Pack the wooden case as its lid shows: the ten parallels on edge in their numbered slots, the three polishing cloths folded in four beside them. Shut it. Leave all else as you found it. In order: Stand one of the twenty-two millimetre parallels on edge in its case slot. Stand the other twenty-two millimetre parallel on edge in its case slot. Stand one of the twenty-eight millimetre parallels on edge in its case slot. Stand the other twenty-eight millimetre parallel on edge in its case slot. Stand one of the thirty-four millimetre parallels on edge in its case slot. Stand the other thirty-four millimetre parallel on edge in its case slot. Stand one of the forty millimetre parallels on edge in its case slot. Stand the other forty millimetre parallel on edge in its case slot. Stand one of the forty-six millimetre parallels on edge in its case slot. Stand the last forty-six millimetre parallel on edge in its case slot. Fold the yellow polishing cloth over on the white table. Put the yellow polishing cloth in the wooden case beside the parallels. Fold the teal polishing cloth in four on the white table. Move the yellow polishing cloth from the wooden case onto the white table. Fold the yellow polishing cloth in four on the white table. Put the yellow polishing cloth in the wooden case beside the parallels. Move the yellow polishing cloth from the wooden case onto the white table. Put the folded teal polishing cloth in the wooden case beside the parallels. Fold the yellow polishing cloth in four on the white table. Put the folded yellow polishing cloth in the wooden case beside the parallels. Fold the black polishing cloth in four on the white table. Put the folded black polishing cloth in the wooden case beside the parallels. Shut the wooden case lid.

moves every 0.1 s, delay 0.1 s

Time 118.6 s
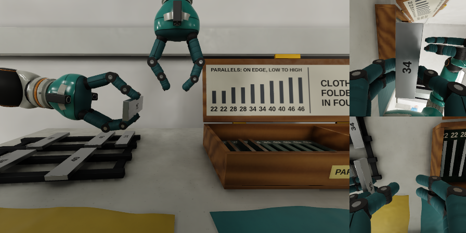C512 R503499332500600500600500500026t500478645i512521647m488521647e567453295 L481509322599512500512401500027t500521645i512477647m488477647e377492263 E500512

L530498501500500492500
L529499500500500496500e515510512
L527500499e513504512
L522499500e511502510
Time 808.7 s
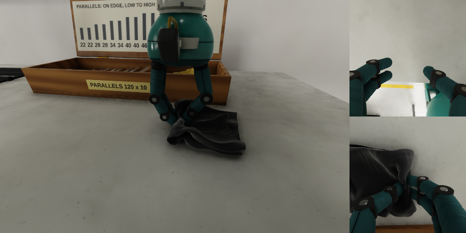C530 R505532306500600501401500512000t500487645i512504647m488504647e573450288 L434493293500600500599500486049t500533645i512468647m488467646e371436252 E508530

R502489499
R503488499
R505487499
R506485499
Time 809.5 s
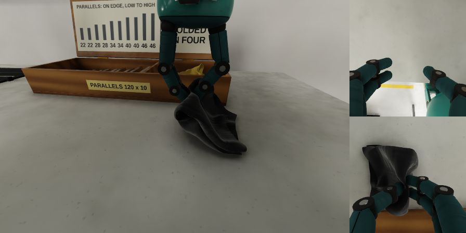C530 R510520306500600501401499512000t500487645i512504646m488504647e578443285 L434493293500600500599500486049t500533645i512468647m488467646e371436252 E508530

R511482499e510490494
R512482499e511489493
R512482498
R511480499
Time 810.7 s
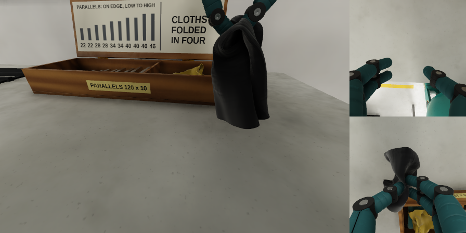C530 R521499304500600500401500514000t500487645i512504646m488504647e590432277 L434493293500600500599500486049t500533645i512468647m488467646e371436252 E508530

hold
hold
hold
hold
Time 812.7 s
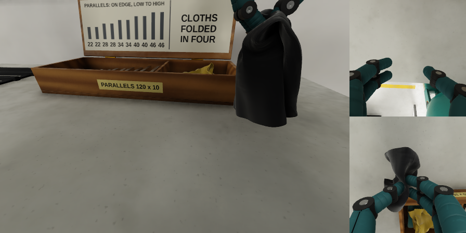C530 R529498304500600500401500514000t500487645i512504646m488504647e596431274 L433493294500600500599500486049t500533645i512468647m488467646e371437254 E508530

R512500497 B500512500
R512500498 B500513500
R514500499 B500514500
R514500498 B500514500
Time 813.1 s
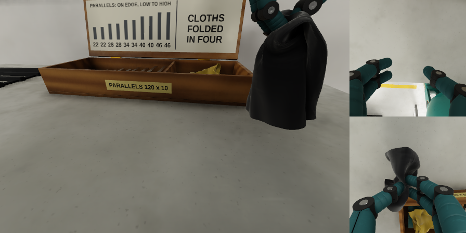C530 R531495304500600500401500513000t500487645i512504646m488504647e598428273 L430490294500600500599500487049t500533645i512468647m488467646e368434252 E508530

R514500497 B500514500
R515500498 B501515500
R516500498e511499490 B501516500
R516500498e512498489 B500516500
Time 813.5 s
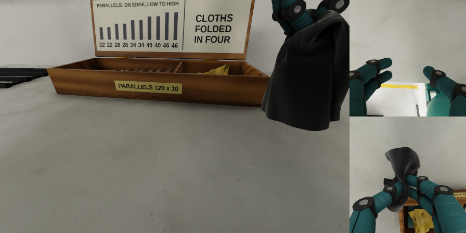C530 R538496300500600500401500514000t500487645i512504646m488504647e604430266 L430491292500600500599500486049t500533645i512468647m488467646e369435251 E508530

R515500498e512499489 B500516500
R516501497 B500516500
R517499498 B500517500
R517500498 B500517500
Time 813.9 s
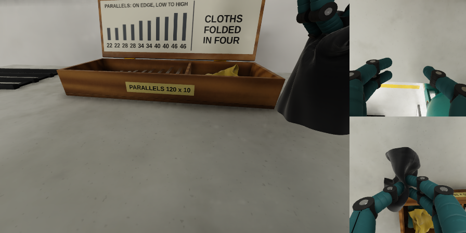C530 R547498300500600500401500513000t500487645i512504646m488504647e611432263 L432493293500600500599500487049t500533645i512468647m488467646e370436252 E508530

R516500497 B501517500
R516500497 B501517500
R517500498 B500517500
R517500498 B500517500
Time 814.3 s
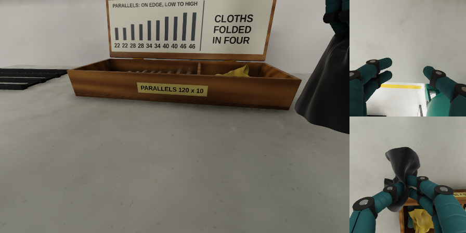C530 R552498299500600500401500514000t500487645i512504646m488504647e614433257 L430493293500600500599500486049t500533645i512468647m488467646e368436253 E508530

R517499497 B500517500
R517500498 B500517500
R516500498 B501517500
R516500497 B501516500
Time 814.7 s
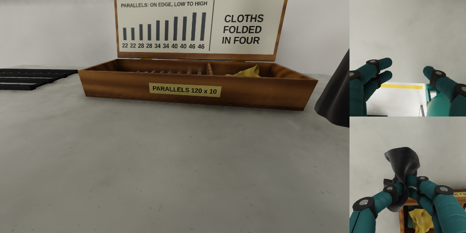C530 R561500301500600500401500514000t500487645i512504646m488504647e619436255 L430495296500600500599500486049t500533645i512468647m488467646e369438255 E508530

R515500498 B500516500
R516500498e507498487 B500516500
R515500497 B500515500
R514500498 B500515500
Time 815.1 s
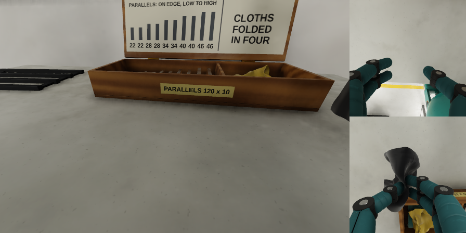C530 R567500296500600500401500513000t500487645i512504646m488504647e622437246 L430495291500600500599500487049t500533645i512468647m488467646e368439251 E508530

R515500498 B500515500
R514500498 B501514500
R513500498 B501513500
R513500499 B500513500
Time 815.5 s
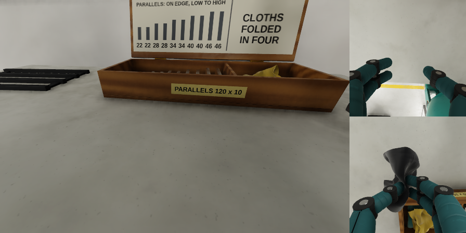C530 R577495292500600500401500514000t500487645i512504646m488504647e628433239 L434490290500600500599500486049t500533645i512468647m488467646e372434249 E508530

R512500498 B500512500
R510499498501500500500 B500511500
R511500499 B500511500
R511500499 B500510500
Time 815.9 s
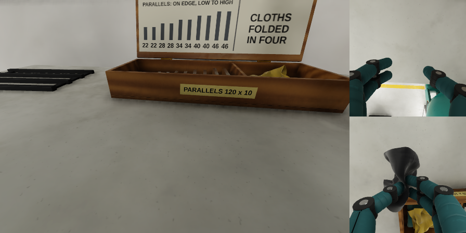C530 R580498294500600500401500514000t500487645i512504646m488504647e628436237 L432493292500600500599500486049t500533645i512468647m488467646e370436251 E508530

R509500499 B500509500
R508500498 B500508500
R508500498 B500508500
R507500499 B500507500
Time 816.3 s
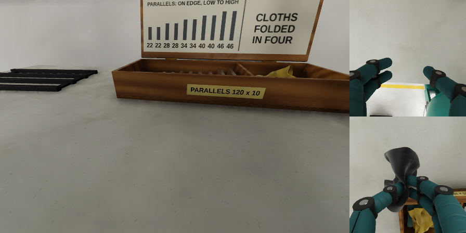C530 R587497296500600500401500513000t500487645i512504646m488504647e632435237 L434492295500600500599500487049t500533645i512468647m488467646e372435254 E508530

R505500500 B500506500
R505500499 B501505500
R504500499 B501504500
R503500500 B500503500
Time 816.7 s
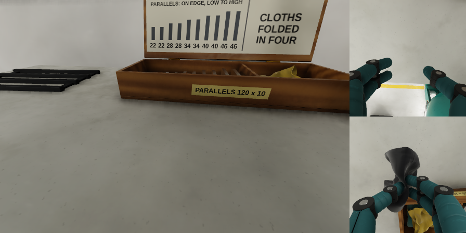C530 R586498291500600500401500513000t500487645i512504646m488504647e630437231 L431493289500600500599500487049t500533645i512468647m488467646e369436248 E508530

R502500500
R501500499 B500501500
hold
hold
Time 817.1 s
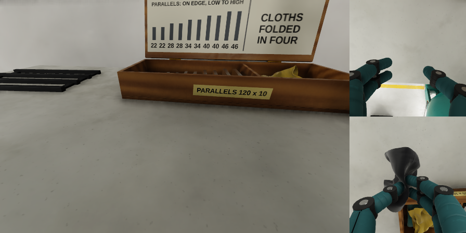C530 R587498291500600500401500513000t500487645i512504646m488504647e630437230 L432493289500600500599500487049t500533645i512468647m488467646e369436249 E508530

hold
hold
hold
E494499
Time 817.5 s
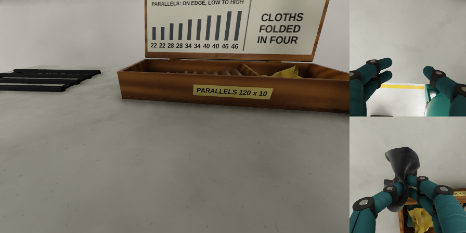C530 R587498291500600500401500513000t500487645i512504646m488504647e630437230 L432493289500600500599500487049t500533645i512468647m488467646e369436248 E508530

E473495
E442490
E411485
E393482
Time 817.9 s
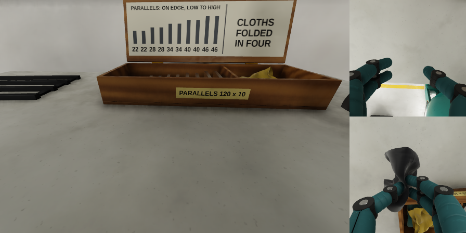C529 R583497304500600500400500504000t500487645i512504646m488504647e632436248 L429492287500600500600500496049t500533645i512468647m488467646e371436241 E500529

E393482
E413486
E447491
hold
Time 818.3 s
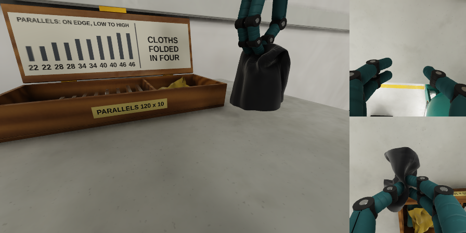C525 R540500327500600500408500461000t500487645i512504646m488504647e609440297 L408495247500600500592500539049t500533645i512468647m488467646e375439180 E475525

hold
hold
hold
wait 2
R502500501
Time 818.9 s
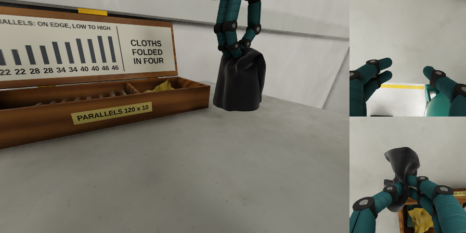C524 R531500332500600500412500453000t500487645i512504646m488504647e602439309 L407495240500600500588500547049t500533645i512468647m488467646e380439170 E472524

R504500504
R509500509
R514500513
R519500518
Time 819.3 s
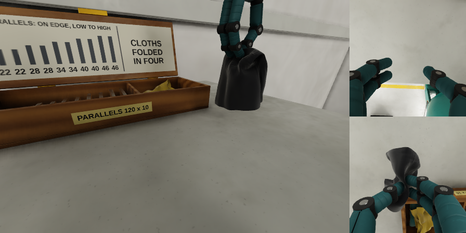C524 R534500335500600500412500453000t500487645i512504646m488504647e603440308 L407495240500600500588500547049t500533645i512468647m488467646e380439170 E472524

R522500522
R524500523
R523500523
R518500524
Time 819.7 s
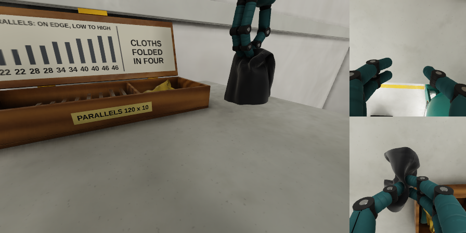C524 R544500344499600500412499453000t500487645i512504646m488504647e607441305 L407495240500600500588500547049t500533645i512468647m488467646e380439170 E472524

R512500526
R502500528
R495500530
R491500531e478499516
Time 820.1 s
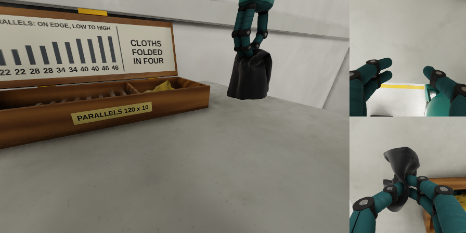C524 R548500356500600499412499453000t500487645i512504646m488504647e606442307 L406495240500600500588500547049t500533645i512468647m488467646e380439170 E472524

R489499531e475499517
R487499531e475501516
R486500530e474504516
R484500529e470502516
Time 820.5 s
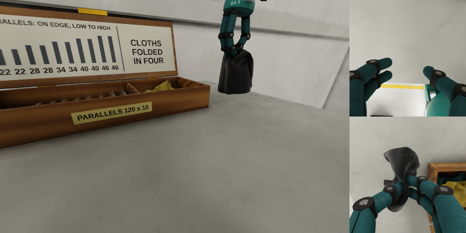C524 R543500370500600500412500453000t500487645i512504646m488504647e595442314 L407495240500600501588500547049t500533645i512468647m488467646e380439170 E472524

R483502528500500500500
R481499528
R480501525
R480501521
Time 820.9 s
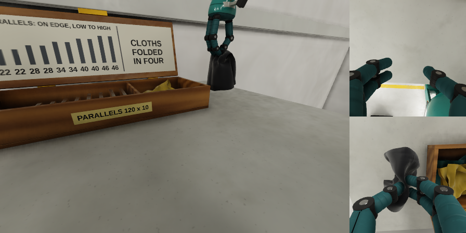C524 R535500382500600499412499453000t500487645i512504646m488504647e581444321 L407495240500600500588500547049t500533645i512468647m488467646e380439170 E472524

R481502515
R481503506
R481505499
R482505495
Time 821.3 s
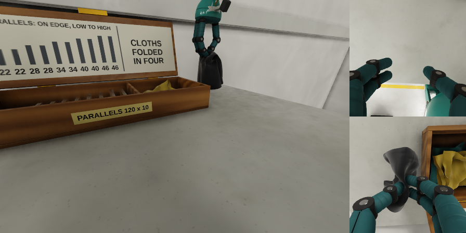C524 R527501387500600499412500453000t500487645i512504646m488504647e568447325 L407495240500600500588500547049t500533645i512468647m488467646e380439170 E472524

R482506493
R483506492
R484507492e496497499
R485506492e496499500
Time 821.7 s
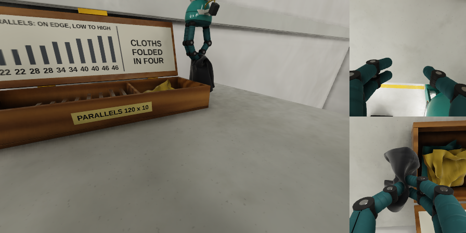C524 R519504384500600500412500453000t500487645i512504646m488504647e565448325 L407495240500600500588500547049t500533645i512468647m488467646e380439170 E472524

R486506492e497501500
R486507492
R485507492
R485507491
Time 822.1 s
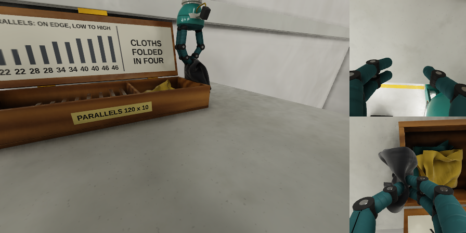C524 R513507381500600500412500453000t500487645i512504646m488504647e563447326 L407495240500600500588500547049t500533645i512468647m488467646e380439170 E472524

R486507492
R487507493
R487507493
R488506493
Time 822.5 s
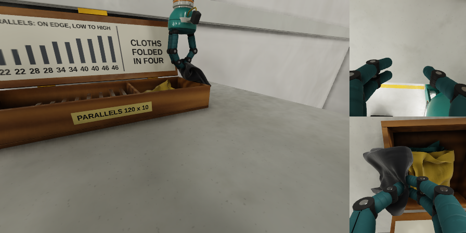C524 R506510377500600500412500452000t500487645i512504646m488504647e561449326 L407495240500600500588500547049t500533645i512468647m488467646e380439170 E472524

R490505494
R494503496
R497502498
hold
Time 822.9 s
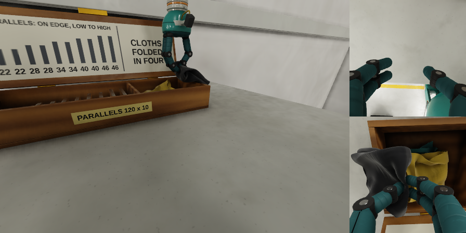C524 R503512375500600500412500453000t500487645i512504646m488504647e559450326 L407495240500600500588500547049t500533645i512468647m488467646e380439170 E472524

hold
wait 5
R499500500
R498500499
R495501498
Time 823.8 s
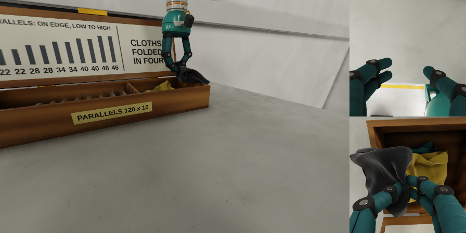C524 R502512375500600500412500453000t500487645i512504646m488504647e559450326 L407495240500600500588500547049t500533645i512468647m488467646e380439170 E472524

R492503497
R489504495
R487504494e491499500
R487504494e491499500
